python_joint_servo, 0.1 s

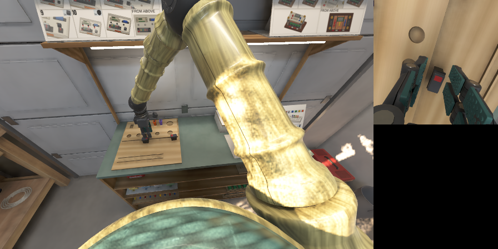R joints 131 -13 29 95 -22 -38 139, 701 140 930, 0 0 -100, -100 5 0, 37. Torso joints 667. Base. Head -10 44. Camera 131 -14 1520, 71 -12 -69, -17 -98 0
arm.servo_j([2.285, -0.232, 0.503, 1.661, -0.386, -0.663, 2.434])
arm.gripper.move(0.037)
torso.move(0.667)
base.move(0.000, 0.000, 0.000)
head.move(-0.174, 0.767)

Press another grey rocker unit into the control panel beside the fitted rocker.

arm.servo_j([2.277, -0.273, 0.505, 1.642, -0.354, -0.654, 2.505])
